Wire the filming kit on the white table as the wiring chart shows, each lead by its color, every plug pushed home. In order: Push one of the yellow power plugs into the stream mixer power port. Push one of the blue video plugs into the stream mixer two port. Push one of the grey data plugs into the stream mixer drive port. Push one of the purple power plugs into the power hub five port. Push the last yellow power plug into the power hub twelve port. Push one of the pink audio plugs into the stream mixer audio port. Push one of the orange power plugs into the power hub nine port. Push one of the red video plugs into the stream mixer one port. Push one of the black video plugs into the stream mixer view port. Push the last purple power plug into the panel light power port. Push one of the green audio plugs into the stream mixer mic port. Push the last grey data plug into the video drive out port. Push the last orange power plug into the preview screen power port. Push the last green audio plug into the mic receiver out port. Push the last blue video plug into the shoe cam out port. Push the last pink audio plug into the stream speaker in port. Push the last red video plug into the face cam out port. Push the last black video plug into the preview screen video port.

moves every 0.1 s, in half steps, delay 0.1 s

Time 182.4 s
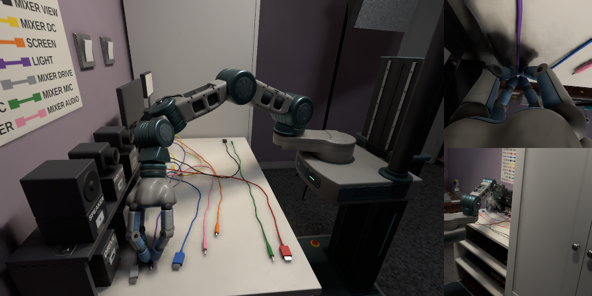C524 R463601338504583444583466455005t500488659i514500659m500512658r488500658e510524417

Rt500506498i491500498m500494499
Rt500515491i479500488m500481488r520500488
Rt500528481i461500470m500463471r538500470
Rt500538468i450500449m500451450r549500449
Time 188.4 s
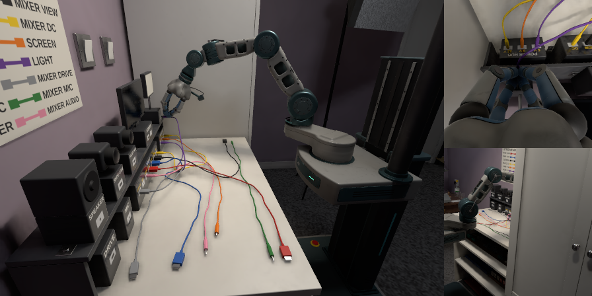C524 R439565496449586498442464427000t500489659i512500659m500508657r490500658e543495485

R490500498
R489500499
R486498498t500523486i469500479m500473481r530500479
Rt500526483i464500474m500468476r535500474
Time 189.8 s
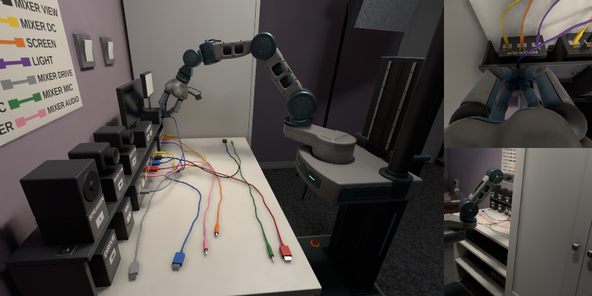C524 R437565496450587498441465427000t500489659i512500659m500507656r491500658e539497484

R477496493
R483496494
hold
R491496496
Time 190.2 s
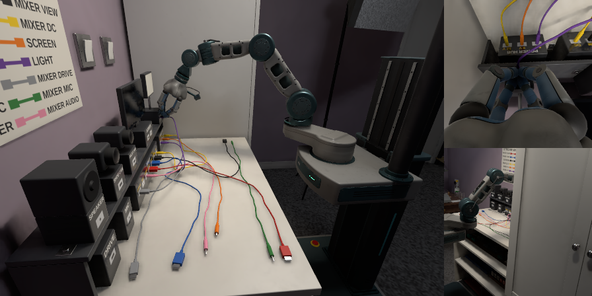C524 R436565496451587498441465428000t500490659i512500659m500507656r491500658e538498484

R498498499
R500498500
hold
R499498497
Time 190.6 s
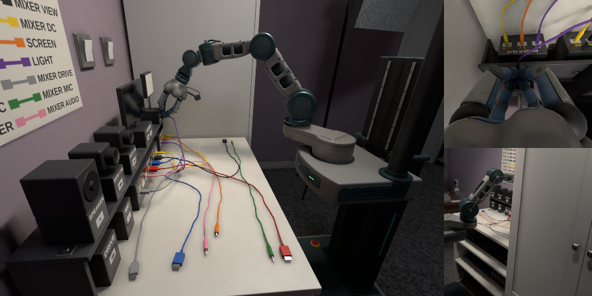C524 R436565496449586498442464427000t500490659i512500659m500507656r491500658e539497484

hold
hold
Rt500504495i488500493
Rt500487498i506500500
Rt500487498i508500500
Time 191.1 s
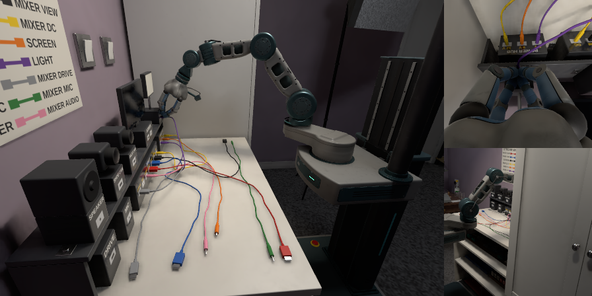C524 R436565496449586498442464427000t500488658i513500658m500507656r491500658e539497484

Rt500488500i505500500
Rt500500501i500500499
Rt500506501i498500499
Rt500507501i498500499
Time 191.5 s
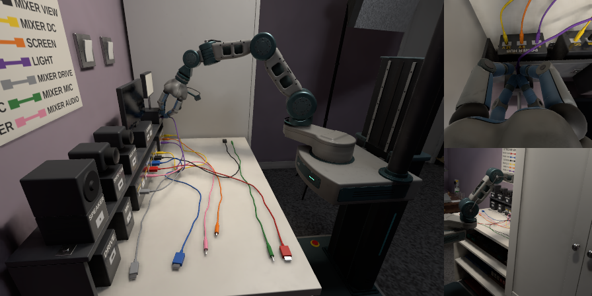C524 R436565495448586498442464427009t500478657i518500658m500506656r491500658e539497484

hold
Rt500502500
hold
Ri499500500
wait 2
R511488501t500501500m500491492r513500490
R527476504501502498500m500510501r492500500
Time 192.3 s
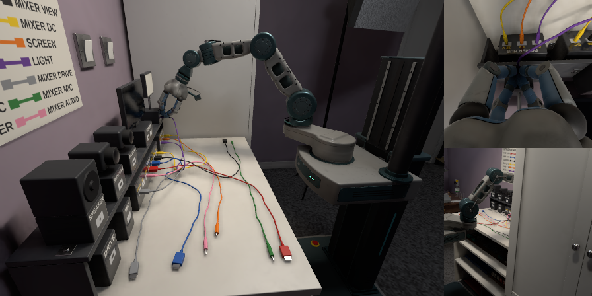C524 R436565496448586498442464427004t500484658i517500658m500506656r491500658e540497484

R557468507500508500500m500510501e555474501
R576474507500514500500e578468499
R578490508500524500500
R565510507500532500500
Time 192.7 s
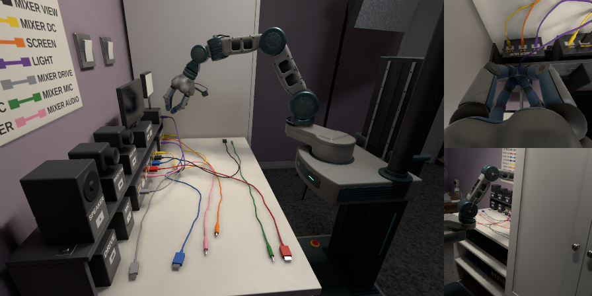C524 R447560497448586501438464430012t500484658i516500658m500515657r484500658e550492484

R556520504501536498500
R557520507503536499500
R557520505502536501500m500499500r501500500
R557520505502538501500
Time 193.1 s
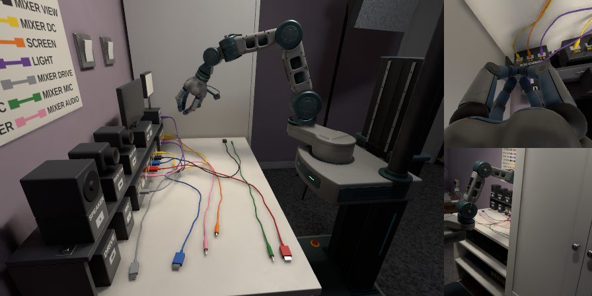C524 R460562499450585514423463448013t500485658i516500658m500517657r483500658e561487481

R557520505501538498500
R556520504501536498500
R555520506502536501500
R555520506502538501500
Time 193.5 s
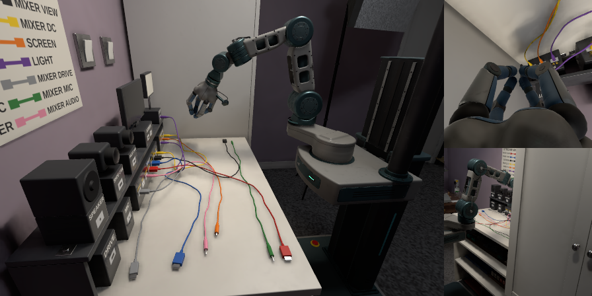C524 R472567500455585528412463470012t500485658i516500658m500516657r484500658e568485478

R555520506500538500500
R555520506501536498500
R557520507503536499500
R556520504502538501500
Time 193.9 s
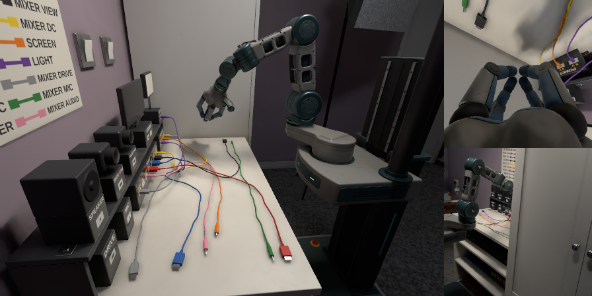C524 R484571502463584540408462494012t500485658i516500658m500516657r484500658e571484476

R555520506500538500500
R554520508500536500500
R557522507501536498500
R557520507503538499500
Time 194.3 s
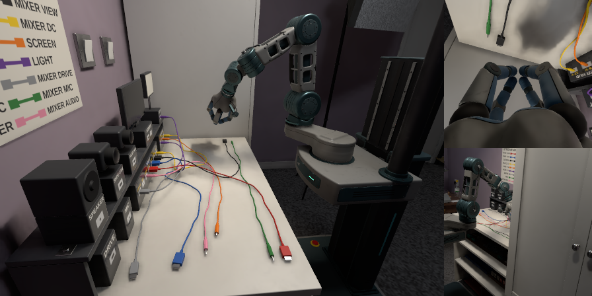C524 R497575504474584549410461519012t500485658i516500658m500516657r484500658e571483474

R555520506502538501500
R552524507500536500500
R545538512500530500500
R534550516500522500500
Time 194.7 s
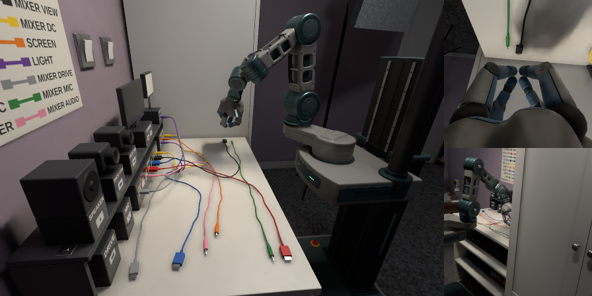C524 R509580505488583554419460543012t500485658i516500658m500516657r484500658e570483473

R519536511500514500500
hold
hold
R500500500
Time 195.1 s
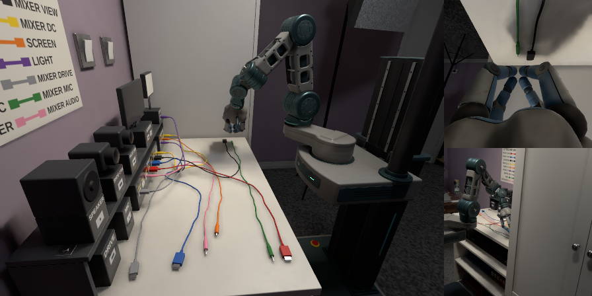C524 R514587508494583556424460551012t500485658i516500658m500516657r484500658e566484472

hold
R500520500e488508503
R500556500501498498500e465520499
R500568500
R498550499
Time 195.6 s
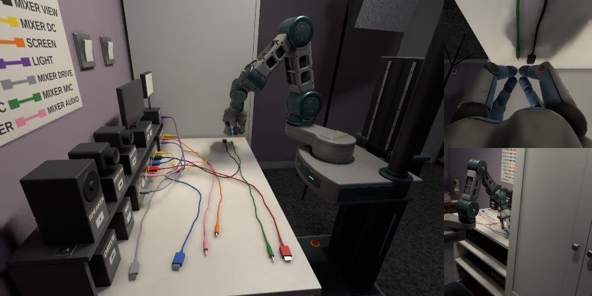C524 R514592508495583556424461551012t500485658i516500658m500516657r484500658e562486472

R499528497499498502500
R503520499
R500516500
R500508500
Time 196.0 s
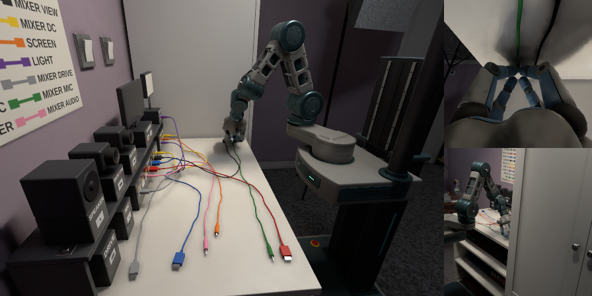C524 R514600508494583556423460550012t500485658i516500658m500516657r484500658e557489470

hold
Ri499500500
hold
Rt500505500i494500500m500495500r505500500
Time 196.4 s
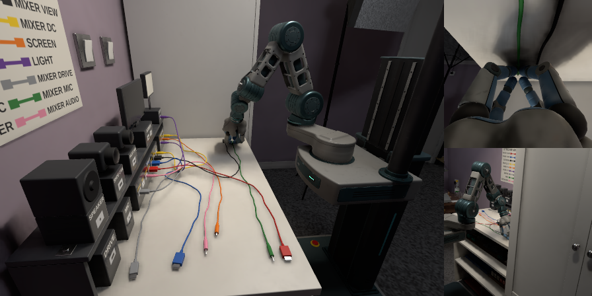C524 R514601508494583556423460550012t500485658i516500658m500516657r484500658e556489470

hold
Rt500506500i494500500m500495500r506500500
Rt500507499i492500499m500495500r506500500
Ri491500498m500494499r506500499
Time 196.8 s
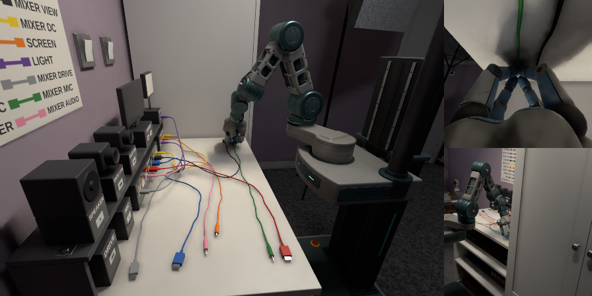C524 R514601508494583556423460550006t500487659i514500659m500512658r488500658e556489470

Rt500505498i493500497m500496499r504500498
Rt500518490i473500484m500477486r524500485
Rt500531479i456500465m500460468r542500467
Rt500539468i448500447m500451450r551500449
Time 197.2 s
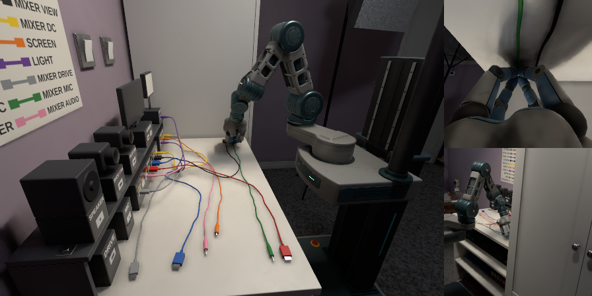C524 R514601507494583556423460550002t500489659i511500659m500510658r490500658e556489470

Rm500453452r549500450
Ri448500448
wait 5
R499500502
R499494502
